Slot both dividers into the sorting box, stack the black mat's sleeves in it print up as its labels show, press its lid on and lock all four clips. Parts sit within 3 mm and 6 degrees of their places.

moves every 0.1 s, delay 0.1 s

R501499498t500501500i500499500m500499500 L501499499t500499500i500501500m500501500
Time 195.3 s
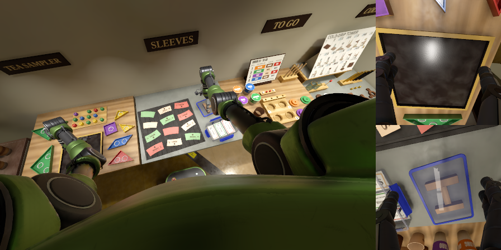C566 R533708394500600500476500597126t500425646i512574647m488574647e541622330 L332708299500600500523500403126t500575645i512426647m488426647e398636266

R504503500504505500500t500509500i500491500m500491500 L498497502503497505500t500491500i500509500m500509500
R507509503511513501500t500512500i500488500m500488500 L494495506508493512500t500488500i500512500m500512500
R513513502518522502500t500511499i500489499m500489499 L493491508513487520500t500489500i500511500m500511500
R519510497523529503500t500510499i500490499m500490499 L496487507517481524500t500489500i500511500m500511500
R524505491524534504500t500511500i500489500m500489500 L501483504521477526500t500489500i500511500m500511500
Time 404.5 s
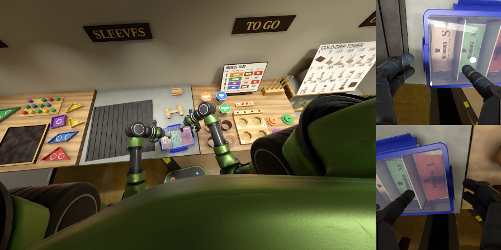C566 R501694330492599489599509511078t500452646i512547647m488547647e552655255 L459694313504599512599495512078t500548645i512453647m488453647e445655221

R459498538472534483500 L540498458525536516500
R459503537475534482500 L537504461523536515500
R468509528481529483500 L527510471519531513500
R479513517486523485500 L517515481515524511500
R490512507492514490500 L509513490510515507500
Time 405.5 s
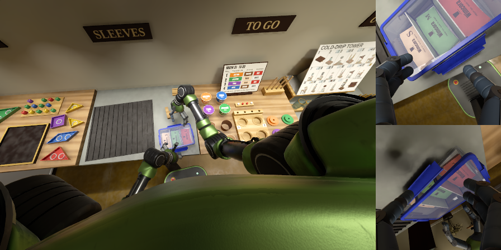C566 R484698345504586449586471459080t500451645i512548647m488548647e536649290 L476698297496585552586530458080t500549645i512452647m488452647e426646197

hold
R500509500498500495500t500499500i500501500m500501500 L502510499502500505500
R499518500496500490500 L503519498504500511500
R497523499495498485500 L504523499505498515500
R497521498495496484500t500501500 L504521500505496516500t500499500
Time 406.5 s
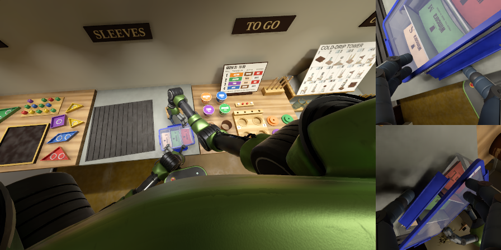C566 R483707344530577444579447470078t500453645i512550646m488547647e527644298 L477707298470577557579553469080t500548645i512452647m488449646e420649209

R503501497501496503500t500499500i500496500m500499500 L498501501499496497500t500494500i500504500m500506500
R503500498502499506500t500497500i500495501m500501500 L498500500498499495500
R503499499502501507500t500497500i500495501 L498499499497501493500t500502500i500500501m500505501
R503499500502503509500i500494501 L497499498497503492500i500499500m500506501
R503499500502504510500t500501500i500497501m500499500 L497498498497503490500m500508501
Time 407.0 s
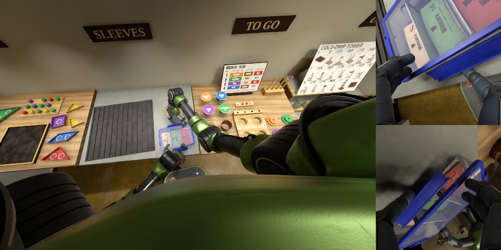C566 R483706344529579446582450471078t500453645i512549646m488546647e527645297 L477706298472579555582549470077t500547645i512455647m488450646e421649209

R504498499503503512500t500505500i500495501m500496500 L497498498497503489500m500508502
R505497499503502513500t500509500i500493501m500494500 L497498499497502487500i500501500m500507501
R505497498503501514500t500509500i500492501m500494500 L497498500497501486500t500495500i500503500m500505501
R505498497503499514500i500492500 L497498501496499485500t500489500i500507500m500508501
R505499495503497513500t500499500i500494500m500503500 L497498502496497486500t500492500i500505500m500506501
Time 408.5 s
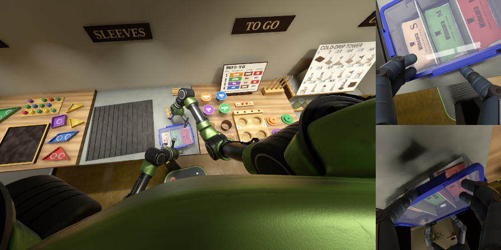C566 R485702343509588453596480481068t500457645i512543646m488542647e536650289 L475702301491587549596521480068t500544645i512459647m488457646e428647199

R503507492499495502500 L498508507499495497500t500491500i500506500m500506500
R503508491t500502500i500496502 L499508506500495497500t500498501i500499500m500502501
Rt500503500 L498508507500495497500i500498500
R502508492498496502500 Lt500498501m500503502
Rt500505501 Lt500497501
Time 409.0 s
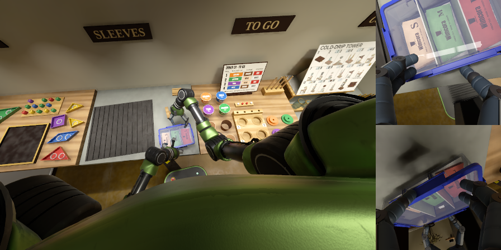C566 R485702342510588454596480483069t500455645i512541646m488540647e536650289 L475702302491588547596520482068t500544645i512460647m488457645e428648200

Lm500504502
Rt500506501 Lt500496501
Rt500506500i500496502 Lt500495501
R502508492498497502500t500505500i500497502m500501500 L498508506t500496501i500499500
R502508495498499502500t500506500 L499508503501498497500t500495501m500504502
R501508498497502503500t500505500i500498502m500502500 L499508501501500497500t500496501i500498500m500503502
R501506501498505504500 L500506498501504497500
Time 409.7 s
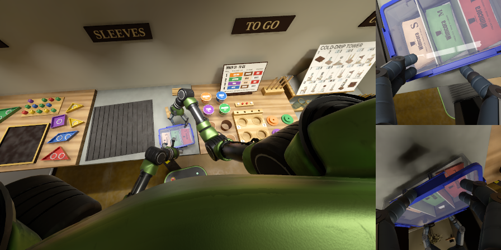C566 R485702342510588454596480482068t500457646i512542646m488541647e536650289 L475702301491588547596520481068t500544646i512459647m488457646e428648200

R501504503498507504500t500503500i500498502m500502500 L500504496500506496500t500498500i500498500m500502502
R501500503499508504500t500499500 L500500495500507496500m500502503
R501496502500508503500t500496500i500499501m500502500 L500495495499507496500t500503499i500498500m500502502
R501487502500507502500t500495500 L500487496499507498500m500501502
R501477502500506501500t500495500i500501500m500503500 L498479496499505500500t500505500i500497500m500499501
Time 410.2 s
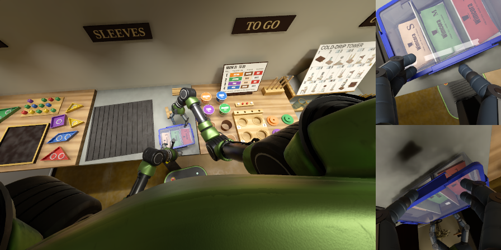C566 R485701343503588452594481472068t500457646i512543648m488543647e538650288 L475700299498588548594518472068t500543646i512457647m488458648e429647197

R505464503500505501500t500494500i500505499m500505500 L484476496494495501500t500506500i500495500m500495499
R511455503501504502500m500504500 L466478496486483501500i500496500m500495498
R521448505501503502500i500504499 L447481496480472501500
R528445506 L434483495477465502500
R528452505500500499500 L426485496478461502500
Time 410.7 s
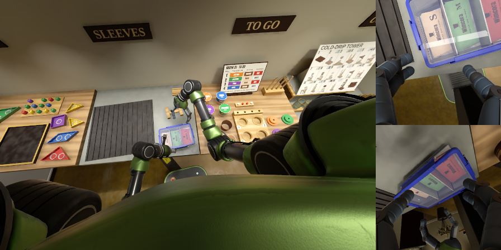C566 R490683345498588453592484466079t500451646i512547647m488548647e539650288 L462691297490594531598515487079t500549646i512452647m488453647e437648197

R523463503499498498500 L422487498481459502500
R514479500498497497500 L421487501487460502500
L421487503491461501500
R502498499499499499500 L421487500496463500500
L421487495500464500500
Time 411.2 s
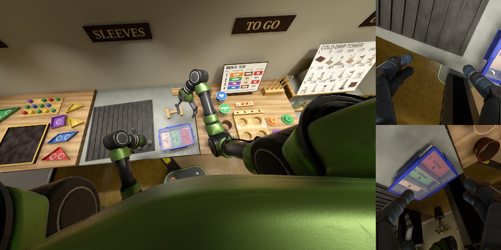C566 R497670346501587451593481468080t500451646i512548647m488548647e540649291 L427685296481598499589518542080t500549646i512452647m488452647e451652211

L423490483503465499500
L426493472506466499500
L431495463510467499500
L438494460513470501500
L449493464513475502500
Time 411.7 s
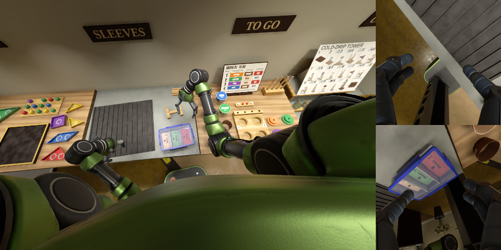C566 R497670346501587451593481468080t500451646i512548647m488548647e540649291 L392681285486599500553508585080t500549646i512452647m488452647e458654224

L462493471511481503500
L478496482507488503500
L490498491
hold
hold
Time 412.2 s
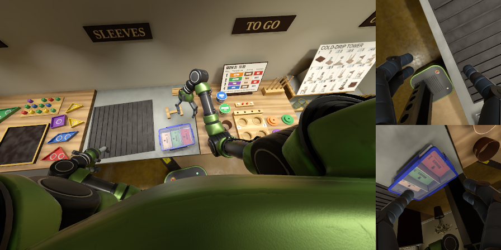C566 R497671346501587451593481468080t500451646i512548647m488548647e540649292 L382680278483598507537499593080t500549646i512452647m488452647e460654227

hold
hold
hold
hold
hold
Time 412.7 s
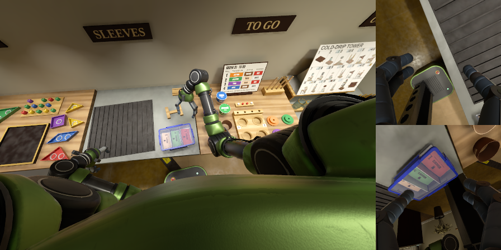C566 R497671346501587451593481468080t500451646i512548647m488548647e540649292 L382680278483598507537500593080t500549646i512452647m488452647e461654227

hold
hold
hold
hold
hold
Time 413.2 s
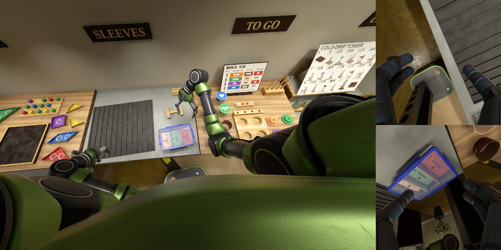C566 R497671346501587451593481468080t500451646i512548647m488548647e540649292 L382680278483598507537500593080t500549646i512452647m488452647e461654227

done
